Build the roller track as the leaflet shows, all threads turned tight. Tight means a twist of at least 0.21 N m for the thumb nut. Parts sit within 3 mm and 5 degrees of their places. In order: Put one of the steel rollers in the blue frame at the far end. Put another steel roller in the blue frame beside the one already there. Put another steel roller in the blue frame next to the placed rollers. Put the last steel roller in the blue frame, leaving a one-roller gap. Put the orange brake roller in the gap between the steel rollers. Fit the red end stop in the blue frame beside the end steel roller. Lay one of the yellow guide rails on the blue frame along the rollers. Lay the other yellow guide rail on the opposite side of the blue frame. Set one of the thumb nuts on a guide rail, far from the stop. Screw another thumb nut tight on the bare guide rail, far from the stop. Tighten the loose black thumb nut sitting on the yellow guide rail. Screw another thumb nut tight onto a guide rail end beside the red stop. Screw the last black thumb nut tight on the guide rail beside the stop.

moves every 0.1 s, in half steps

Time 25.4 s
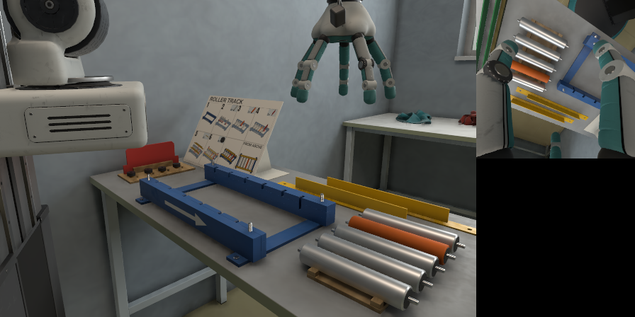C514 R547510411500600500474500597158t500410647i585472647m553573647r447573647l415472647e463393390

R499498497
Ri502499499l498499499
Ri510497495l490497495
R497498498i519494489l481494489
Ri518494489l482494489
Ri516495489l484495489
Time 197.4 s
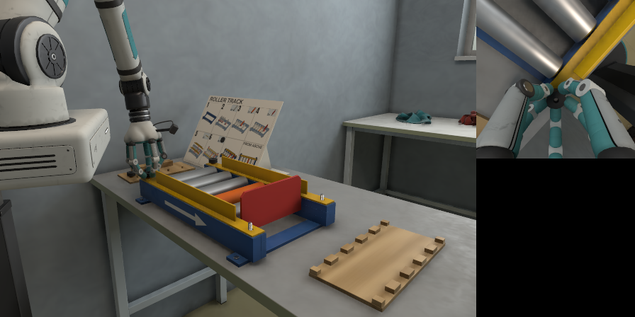C514 R434572495510599488406505465023t500481647i519493647m512516646r488516646l480494646e421424447

R499498497511604486500
R501498498511604486500r507491494l514503493
R501498498511604486500
R501498498510606488500m491490494
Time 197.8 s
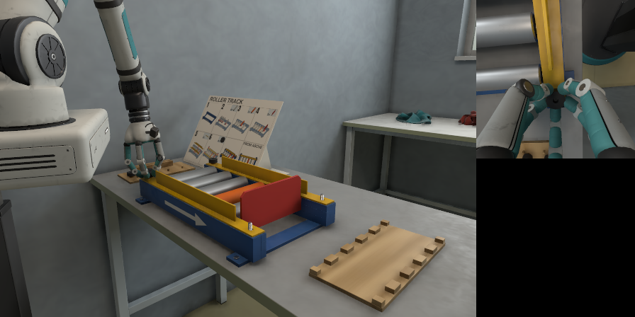C514 R434572494510599488410514541023t500481647i519493647m512515646r488516645l480494647e421424447

R500498500510606488500
R501498498511604486500
R501498498511604486500
R501498498511604486500t500511494i486506493m492491495l515502492
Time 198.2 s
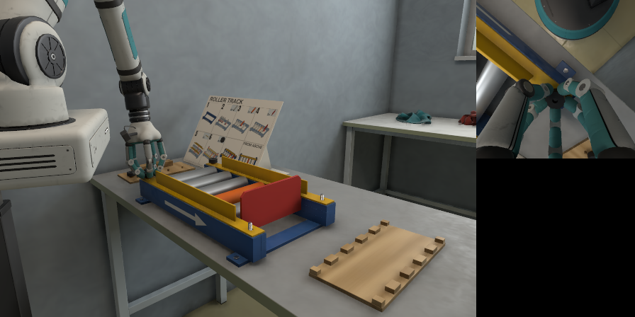C514 R434572494509599488466514593023t500481647i518493646m512515645r488516646l480494647e421424447

R501498498511606486500
R501498498510606485500
R501498498510604485500
R501498498510604485500
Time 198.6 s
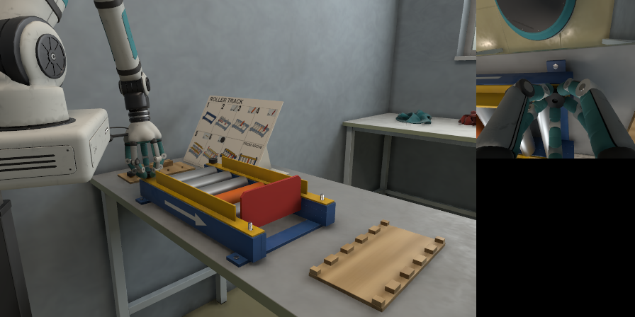C514 R434572495510599488542507591023t500481647i518493646m511515645r487516646l480494647e421424447

R501498498511604486500i488506494m493491495r508490494l516501491
R501500498511606486500
R501500498509606487500
R501500498509604487500r510490493l517502491
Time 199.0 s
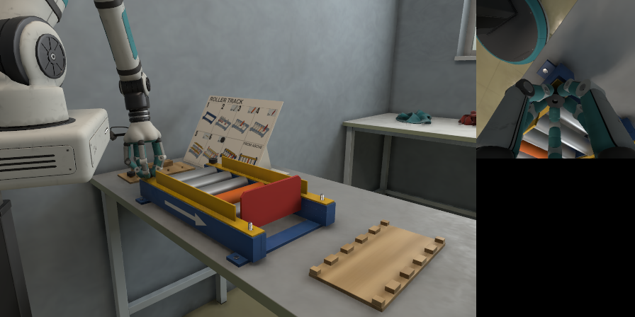C514 R433572495509599488594495535023t500482646i518494645m510516646r486516647l480494647e421424447

R502500497510604485500
R502498497511604486500r511489492
R502500497510604488500
R502500497509606487500i489504495m494488494r511488491
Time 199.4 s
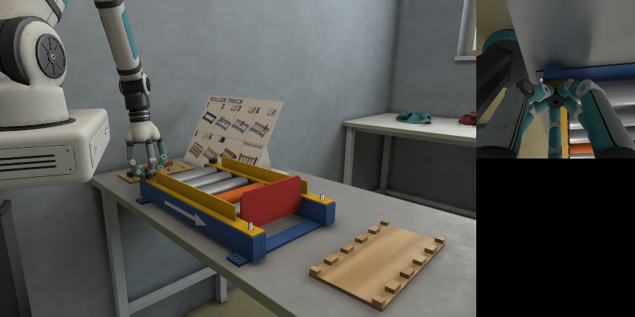C514 R434572495509599489590487459023t500482646i518494646m511517647r487517647l481494647e421424447

R502500497509606487500
R502500497509604487500
R502500497508592488500
R500500496506576490500
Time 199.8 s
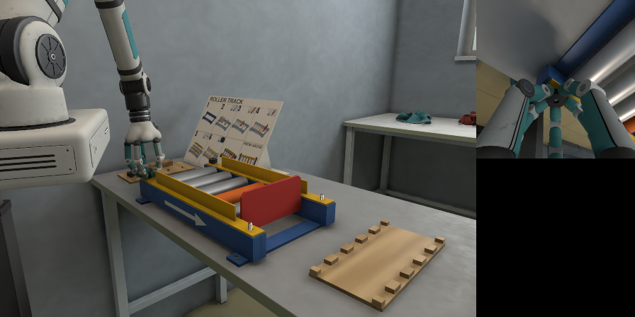C514 R434572495509599488540486409023t500482646i519494646m512517647r487517647l481495646e421424447

R500500496504548493500m492488492l515501492
R500500496500520496500
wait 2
Rt500508496i489505495m492489493r509489493l513501494
Rt500504498i495502498m496495497r504495497l506500497
Rt500499500i499500500m500501500r500501500l500500501
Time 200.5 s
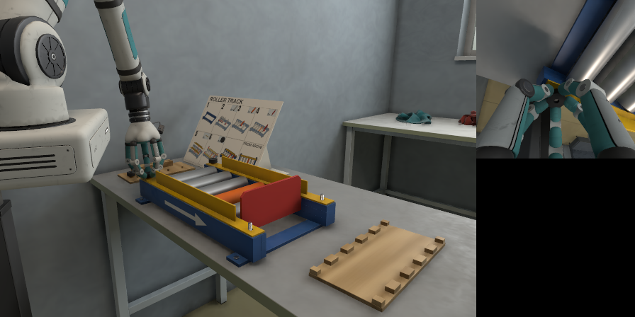C514 R434572495510599488525486404024t500482646i519493647m512517647r488517646l481495646e421424447

R502500497499494502500i501500500l499500500
R502500497496470502500m501501500r500501500
R500500496494444506500t500499499i501500499r500501499l500500499
R499498497492418509500t500498499i502499499m502501499r500501499l499500499
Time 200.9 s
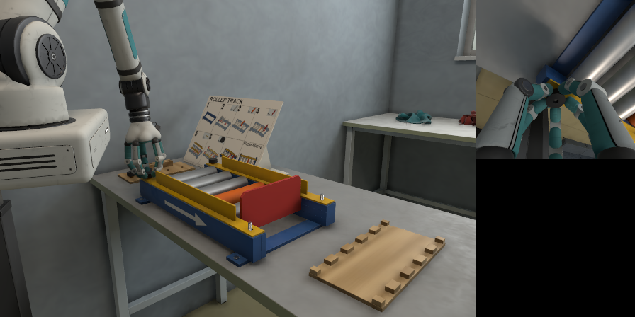C514 R434572495510599488544485412028t500480646i520493647m513518647r486518647l479494646e421424447

R499498497490400512500t500494500i506498500m504505500r497505500l495498500
R499496497488394511500t500493500r497505500l493497500
R501496498488394511500t500494501m502504500r498503501
R500498500489394514500t500497501r499501500l498499501
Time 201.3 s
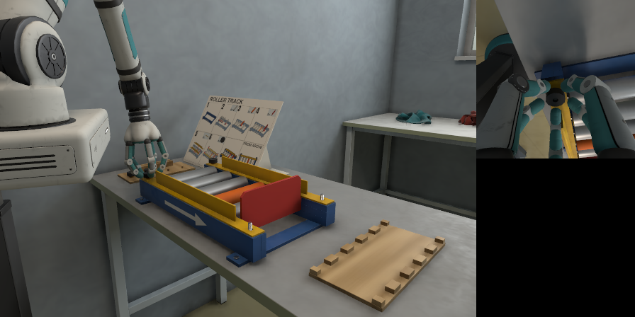C514 R434572494510599488594486468039t500473646i526491647m517522647r483521646l474492646e421424447

R501498498489394514500t500500501
R501498498490394512500
R499498497490394512500l501500500
R499500497490394512500
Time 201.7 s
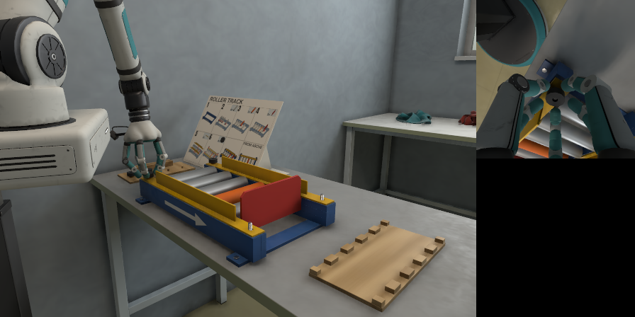C514 R434572495510599488589496545039t500472647i526491647m516523647r484522647l474492647e421424447

R499500497490396512500
R501498498489396514500
R500498500489394514500
R501498498490394512500
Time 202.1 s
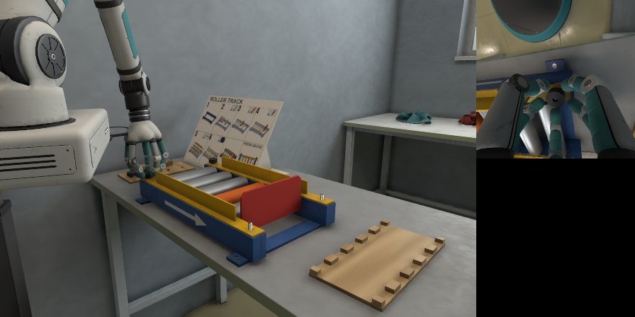C514 R434572495510599488532509594039t500473647i526491647m516523647r483522647l475492646e421424447

R499498497490394512500
R499498497490394512500
R499500497490394512500
R501498498490394512500
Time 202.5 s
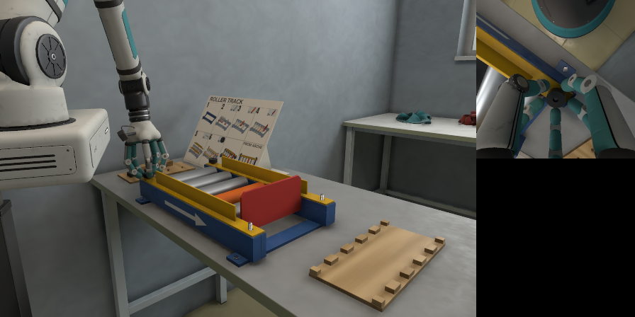C514 R434572494510599488455515588039t500473647i526491647m516523647r483522647l474492647e421424447

R501498498490394512500
R498498499490394512500
R499500497488394511500
R499500497488394511500
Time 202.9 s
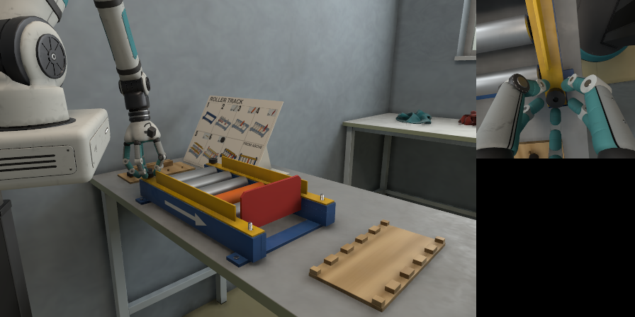C514 R434572494510599488405513529039t500473647i526491647m516523647r483522647l474492647e421424447

R499500497490394512500
R498498499490396512500
R501498498491410511500
R501500498494428510500
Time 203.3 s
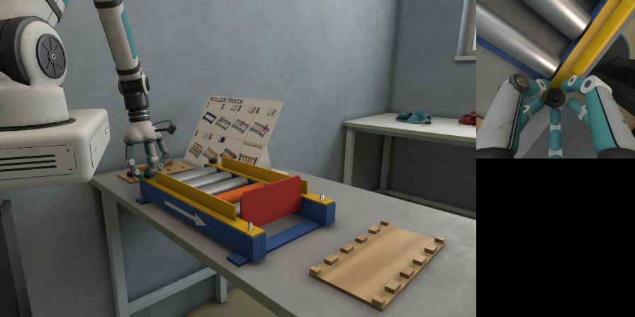C514 R434572495510599488410504457039t500473647i525493646m516523647r483522647l474492647e421424447

R501500498497458505500
hold
R499498497500498500500
hold
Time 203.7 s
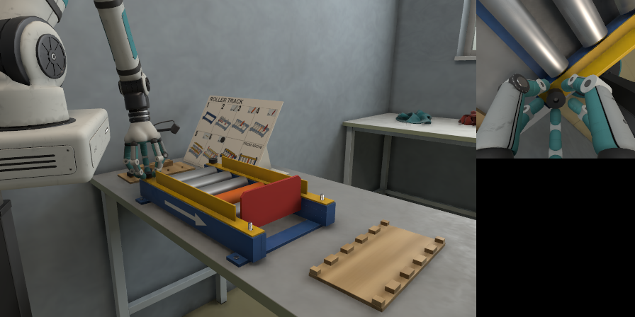C514 R434572494510599488420501440039t500473647i526491647m516523647r483522647l474492647e421424447

hold
Rt500502500i498501500m499498500r501499500l501500500
Rt500506500i495502500m497495500r503496500l505501500
hold
R501498498500504500500t500506500i495502500m496495500r503496500l505502500
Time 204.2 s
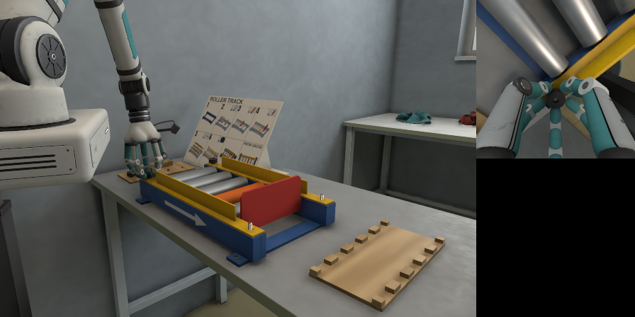C514 R434572494510599488419501441030t500478647i522493647m514519647r486519647l478493647e421424447

R501498498502528497500t500506500i495502500m496495500r503496500l505502500
R499498497507556493500t500506500i495502500m496495500r503496500l505502500
R498498499509582489500t500500499i494502499m499499499r500500499l501500499
R498500499510598488500t500508495i490503494m493491494r506491495l510503495
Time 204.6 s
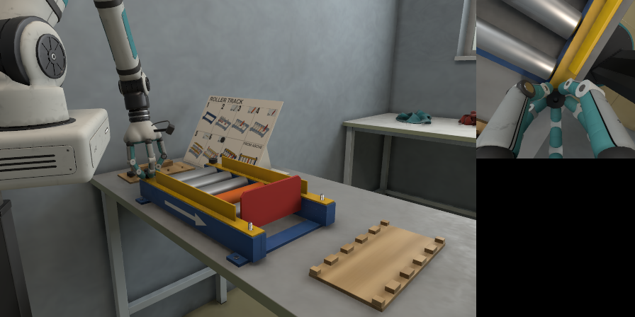C514 R434572494510599488402508483027t500479648i519493648m513516648r487519647l480494647e421424447

R498500499510604488500t500516491i481507488m487483488r511483489l520506488
R500500500512606489500t500522487i474509481m483478482r516477483l527508482
R500498500513606487500t500521488i475510483m483479483r515478484
R500498500511606486500m483480484r514478484l526507483
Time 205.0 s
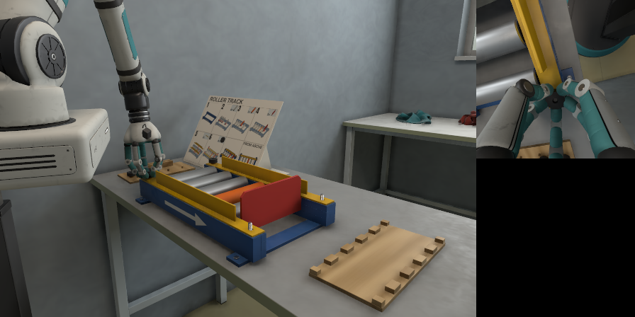C514 R434572494510599488420515558023t500481647i517492646m512514646r489517646l481495646e421424447

R500498500511606486500i477511484l526506483
R500496500511606486500m484481485r513478485
R501496498511606486500
R503498499511606486500
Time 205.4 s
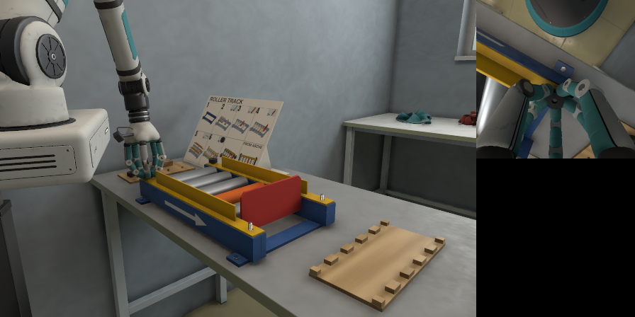C514 R433572494510599488486513598022t500481647i516493645m511514645r488517646l481494647e421424447

R503496499511606486500i479512486m485481486r514478484l528506481
R503496499511606486500
R503496499511606486500
R504496498510606485500i480510487r514477483l528507480
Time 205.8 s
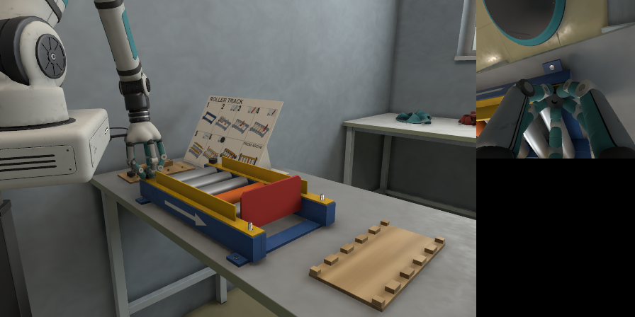C514 R433572495509599488560504580022t500482646i516494644m510515646r488517647l480494647e421424447

R504496498510606485500
R502496497510606485500
R502496497510606485500i481511488r513475482l529506480
R502496497510606485500
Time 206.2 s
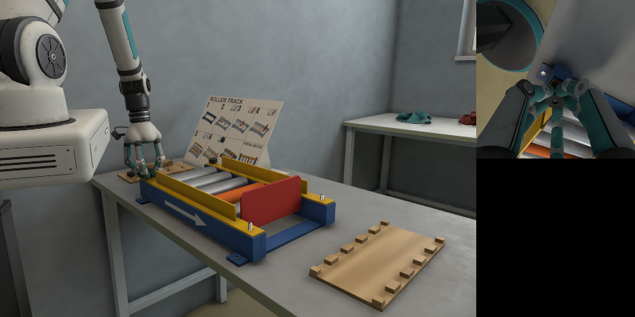C514 R433572495509599488599493515022t500482646i515491644m514513646r490519647l480498647e421424447

R502496497510608485500i482515488m482483485r510473482l530501480
R502496497510608485500i483518488m479484485r509473482l530497481
R503496499509604487500i484521488m476486485r507472483l530494481
R501498498499492502500i484523487m475487484r506472482l530491481
